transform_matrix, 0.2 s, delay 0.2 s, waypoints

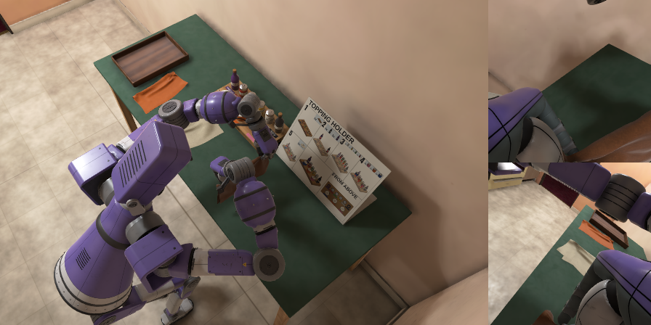R 405 -45 187, 1 1 -100, 0 100 1, 0, tips 15 27 124, 19 40 122, 6 45 63, -10 44 55. L 590 -67 177, 0 -1 -100, 0 100 -1, 1, tips 15 -27 124, 18 -41 122, 6 -45 63, -10 -43 56. Base. Camera 80 -618 1367, 31 42 -85, 79 -62 -1
right matrix: -1.000 -0.003 0.008 0.405 -0.003 1.000 0.010 -0.045 -0.008 0.010 -1.000 0.187; gripper: 0.000; thumb: 0.015 0.027 0.124; index: 0.019 0.040 0.122; middle: 0.006 0.045 0.063; ring: -0.010 0.044 0.055
left matrix: -1.000 -0.004 0.005 0.590 -0.004 1.000 -0.014 -0.067 -0.005 -0.014 -1.000 0.177; gripper: 0.001; thumb: 0.015 -0.027 0.124; index: 0.018 -0.041 0.122; middle: 0.006 -0.045 0.063; ring: -0.010 -0.043 0.056
base: 0.000 0.000 0.000

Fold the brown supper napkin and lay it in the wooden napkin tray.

right matrix: -1.000 -0.009 0.004 0.405 -0.009 1.000 0.009 -0.045 -0.004 0.009 -1.000 0.187; gripper: 0.001; thumb: 0.016 0.033 0.122; index: 0.019 0.037 0.120
left matrix: -1.000 -0.003 0.005 0.590 -0.004 1.000 -0.014 -0.067 -0.005 -0.014 -1.000 0.176; gripper: 0.000; thumb: 0.015 -0.033 0.122; index: 0.019 -0.038 0.121
base: 0.000 0.000 -0.001
